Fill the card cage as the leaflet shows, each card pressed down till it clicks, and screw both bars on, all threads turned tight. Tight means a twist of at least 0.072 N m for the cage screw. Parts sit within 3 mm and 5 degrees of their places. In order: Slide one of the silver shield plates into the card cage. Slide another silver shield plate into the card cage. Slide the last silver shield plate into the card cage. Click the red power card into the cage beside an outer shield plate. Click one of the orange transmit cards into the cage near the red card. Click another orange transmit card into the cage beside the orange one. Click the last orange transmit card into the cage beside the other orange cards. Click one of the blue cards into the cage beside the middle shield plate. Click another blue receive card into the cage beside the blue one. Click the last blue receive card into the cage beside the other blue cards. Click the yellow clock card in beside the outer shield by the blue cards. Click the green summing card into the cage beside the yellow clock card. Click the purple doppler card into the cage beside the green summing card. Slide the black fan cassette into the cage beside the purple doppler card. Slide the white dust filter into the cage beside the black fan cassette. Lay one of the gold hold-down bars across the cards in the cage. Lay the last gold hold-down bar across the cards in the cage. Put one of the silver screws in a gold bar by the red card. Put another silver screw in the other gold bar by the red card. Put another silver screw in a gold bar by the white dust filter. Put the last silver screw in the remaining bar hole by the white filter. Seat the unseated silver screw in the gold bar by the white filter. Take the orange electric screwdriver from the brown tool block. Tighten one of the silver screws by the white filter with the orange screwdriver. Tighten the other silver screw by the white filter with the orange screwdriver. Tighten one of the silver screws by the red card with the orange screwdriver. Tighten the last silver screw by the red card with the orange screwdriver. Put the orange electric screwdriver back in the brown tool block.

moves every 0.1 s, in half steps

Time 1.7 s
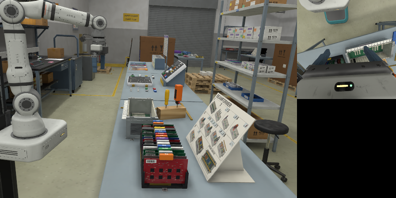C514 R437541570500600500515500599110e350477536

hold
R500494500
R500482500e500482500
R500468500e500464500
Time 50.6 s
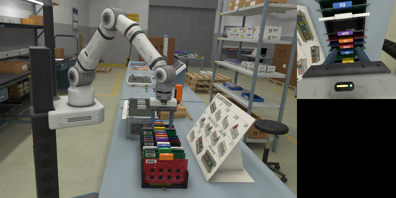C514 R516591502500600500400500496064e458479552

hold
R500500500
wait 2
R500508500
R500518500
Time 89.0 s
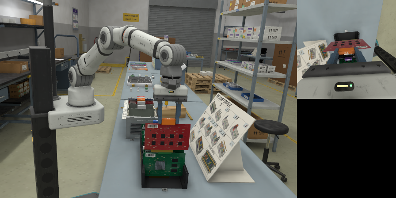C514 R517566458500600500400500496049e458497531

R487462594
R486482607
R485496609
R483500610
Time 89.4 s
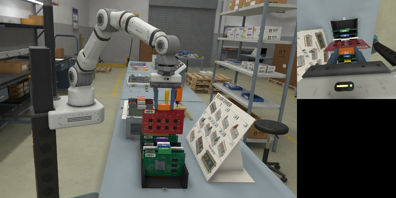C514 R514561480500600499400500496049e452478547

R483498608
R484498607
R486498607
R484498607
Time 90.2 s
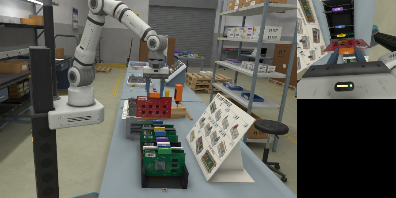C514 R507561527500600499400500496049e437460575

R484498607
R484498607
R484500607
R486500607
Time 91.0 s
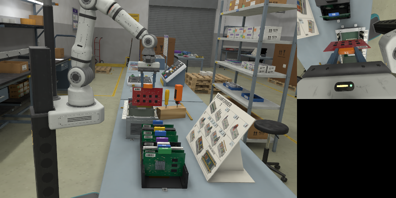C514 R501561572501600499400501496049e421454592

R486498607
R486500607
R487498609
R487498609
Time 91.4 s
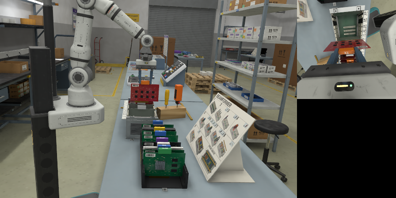C514 R497561599500600499400500495049e417454596

R487500609
R487500609
R489512600
R492532587
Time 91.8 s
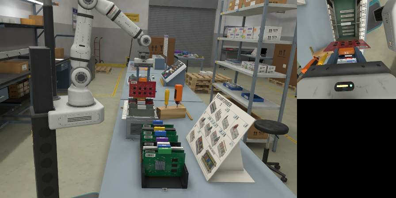C514 R494562622500600499400500495049e418454599

R495542561
R499538529
R500524508
R500512500
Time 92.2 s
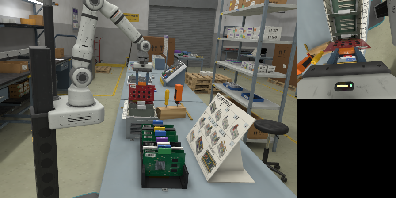C514 R493569630500600500400500495049e423455602

hold
hold
hold
R500510500
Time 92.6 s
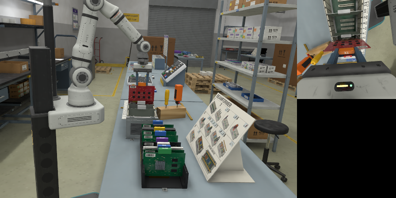C514 R493570630500600500400500495049e424455602

R500520500500502500500
R502524499
R502524499499500498500
R500522500
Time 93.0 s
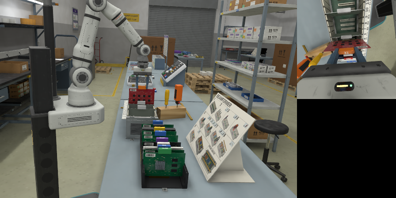C514 R493575630501600500400501496049e427456604

R498520501
R500528500
R502540499
R502552499
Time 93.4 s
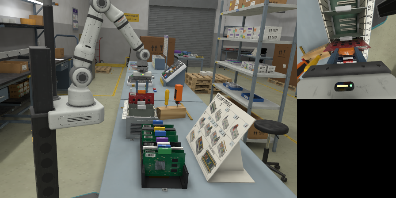C514 R493584630501600500400501495049e432457605

R500558500
R500558500
R500550500
R502538499
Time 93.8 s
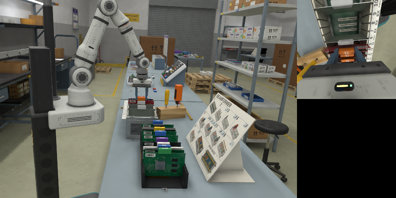C514 R493594630501600500400501495049e441460609

R502528499
R502520499
R500518500
R500520500
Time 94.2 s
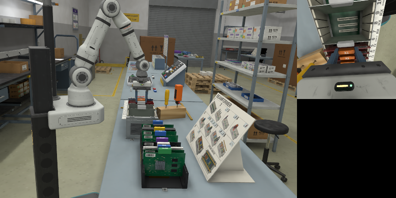C514 R493598630501600500400501495049e444462611

R502522499
R502516499
hold
hold
R502508499
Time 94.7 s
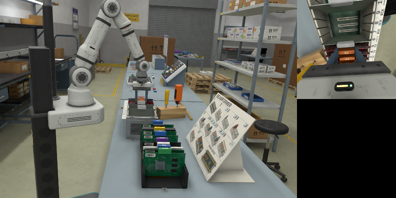C514 R493599630501600500400501495049e445462611

R502502499500500500515
R502500499
hold
hold
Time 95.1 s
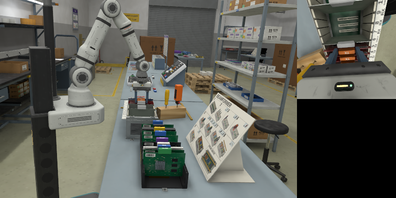C514 R493599630501600500400501495061e445462611

hold
hold
R498496501
R500484500
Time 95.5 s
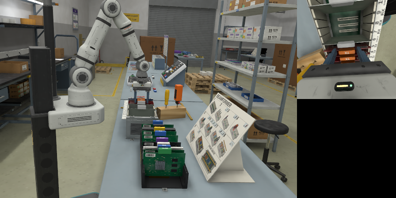C514 R493599630501600500400501495064e445462611

R501468496
R504444483
R507430463
R514442434
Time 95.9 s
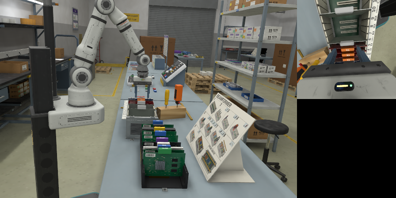C514 R494587626501600500400501495064e436458606

R522468410
R527488396
R528496394
R528500392498500501500
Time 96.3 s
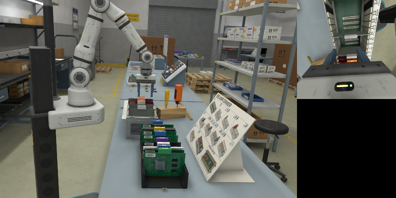C514 R498583607501600501400501495064e434457598

R528502392
R528502392
R526502392
R527502390
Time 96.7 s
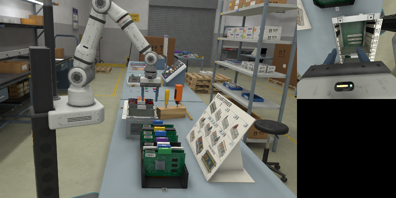C514 R505583581500600501400500496064e439459591

R527504390
R528508392
R526516394498500501500
R526526400
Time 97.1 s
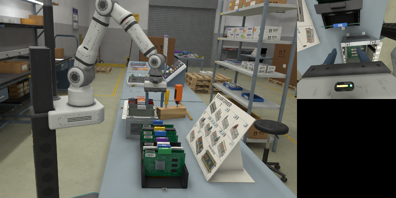C514 R511584557500600501400500496064e446462581

R524530409
R516526436
R509520463
R504512483
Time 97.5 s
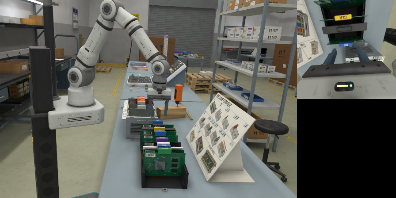C514 R514590543500600501400500496064e453467573

R502506493
R501502498
hold
hold
R500510500
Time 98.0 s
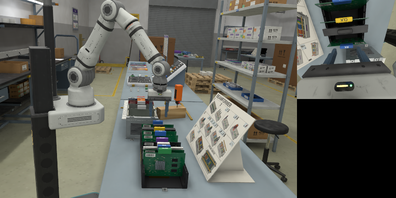C514 R514590542500600500400500496064e453468572

R500520500
R500532500
R500540500
R500536500
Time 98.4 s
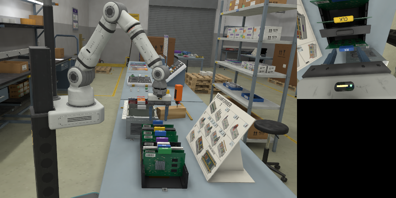C514 R514597542500600500400500495064e457470570

R500524500
R500512500
hold
hold
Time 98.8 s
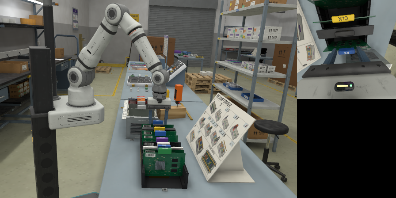C514 R514601542500600500400500495064e459472569

R500498500500500500460
R500498500500500500460
R500500500500500500460
R500500500500500500460
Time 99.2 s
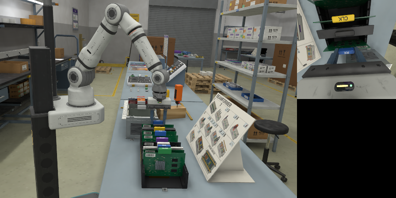C514 R515600542500600500400500496049e459472569

R500500500500500500460
R500500500500500500490
R500498500500500500490
R500486500500500500490
R500470500
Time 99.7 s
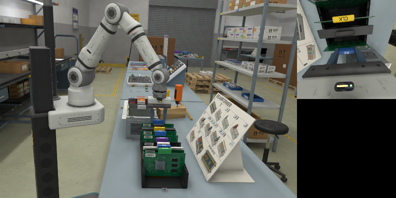C514 R515599542500600500400500496049e458471570

R500448500
R500428500
R500412500
R500404500
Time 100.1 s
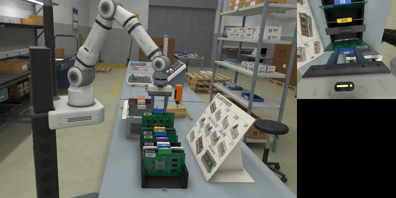C514 R515582542500600500400500496049e450466574

R499398504
R496400517
R487420547
R477446578
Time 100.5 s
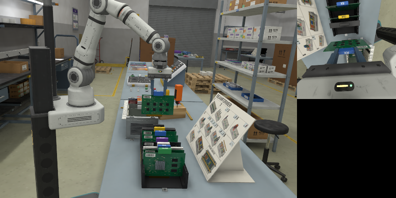C514 R513563549500600500400500496049e439460581

R473472596
R472490600
R471498603
R471500603
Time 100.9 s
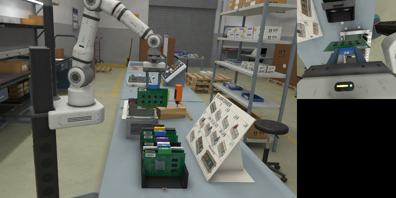C514 R506560571500600499400500496049e428456590

R469500603
R471502605
R471502605
R471500605
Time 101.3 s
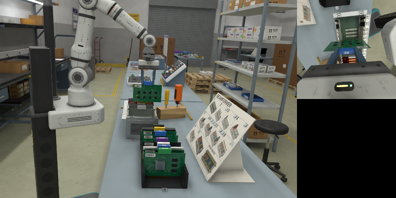C514 R500560594500600499400500496049e420454595

R471500603
R470506601
R476526589
R482542573
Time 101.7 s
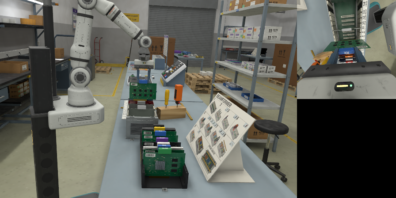C514 R494564614500600499400500495049e417454597

R488542542
R496534516
R499520502
hold
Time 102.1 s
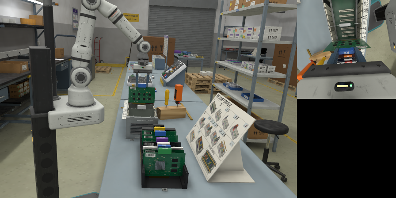C514 R493570618500600500400500496049e421454599

hold
hold
R502510499
R502522499
R500526500
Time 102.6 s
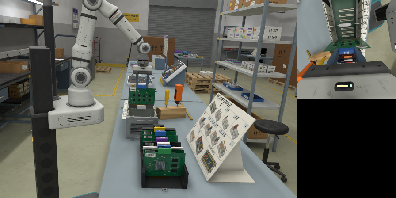C514 R493572618500600500400500496049e423455600

R499526498
R499522498
R500522500
R500528500
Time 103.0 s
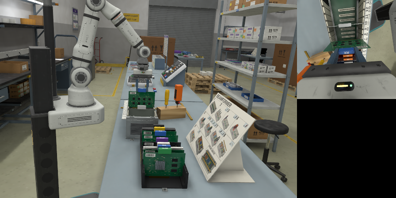C514 R493577618500600500400500496049e427455601

R500538500
R500550500
R500560500
R500558500
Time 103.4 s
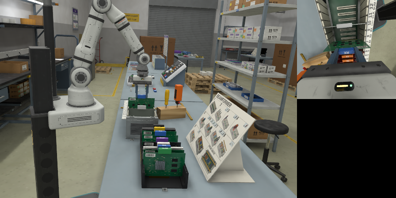C514 R493589618500600500400500495049e436458603

R500550500
R500538500
R500528500
R500522500
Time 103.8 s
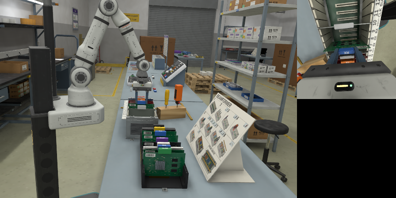C514 R493597618500600500400500495049e443460605

R500520500
R500520500
R502522499
hold
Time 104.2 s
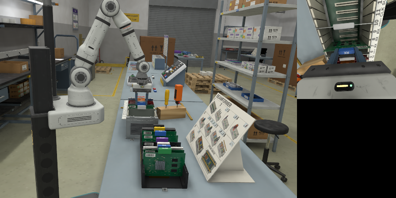C514 R493599618500600500400500495049e445461605

hold
R500508500
R500502500500500500515
R500500500
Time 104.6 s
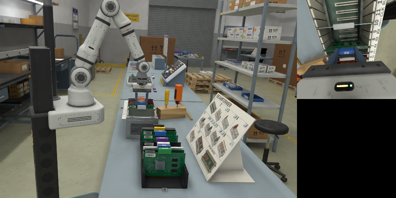C514 R493599618500600500400500495049e445461605

hold
hold
hold
hold
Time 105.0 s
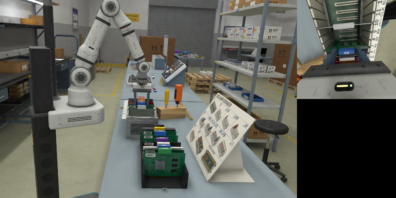C514 R493599618500600500400500495064e445461605

R500496500
R500486500
R501470498
R502444485
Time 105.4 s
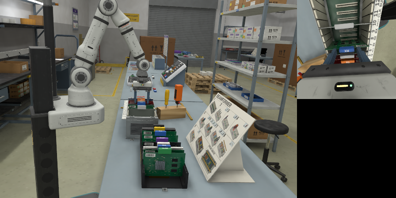C514 R494594617500600500400500495064e442460604

R507428465
R512442435
R518468411
R523486399
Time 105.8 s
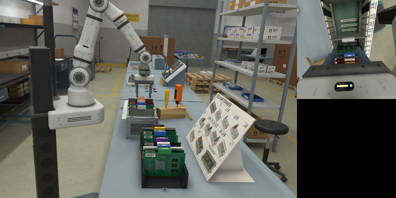C514 R497583602500600501400500496064e432457598

R522496395
R520502394
R521502391
R521502391
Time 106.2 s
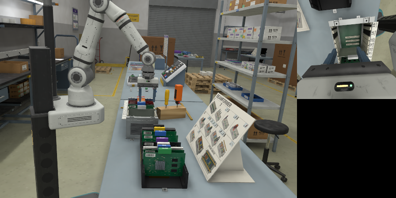C514 R501583581500600501400500496064e436458591

R522502393
R522502393
R524502393
R524502393
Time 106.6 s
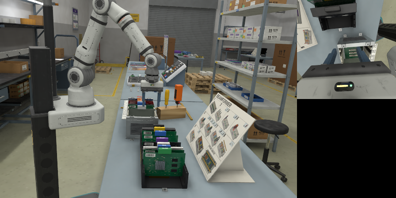C514 R506583555500600501400500496064e442460582

R522502393
R521502391
R523504391
R524510393
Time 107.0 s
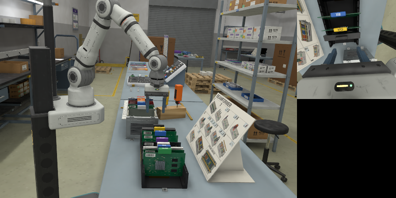C514 R511583532500600501400500496064e448465571

R522516395498500501500
R520526402
R517530413
R513526439
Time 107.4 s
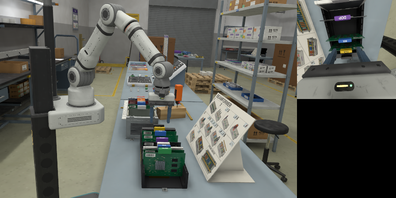C514 R515589511500600501400500495064e455474559

R507518465
R504510484
R502506493
hold
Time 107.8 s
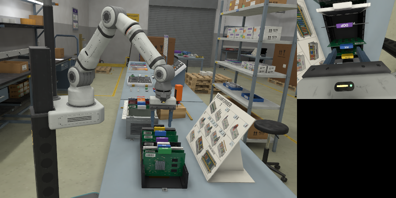C514 R515591508500600500400500496064e457477555

hold
hold
R500508500
R500520500
R500532500
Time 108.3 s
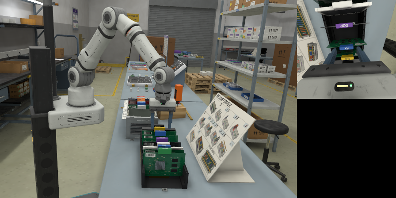C514 R515594508500600500400500496064e458477555

R500538500
R502534499
R500524500
R500512500
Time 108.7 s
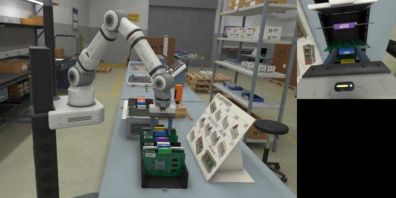C514 R516600508500600500400500495064e460480552

R500504500
hold
R500500500500500500460
R500498500500500500460
R500498500500500500460
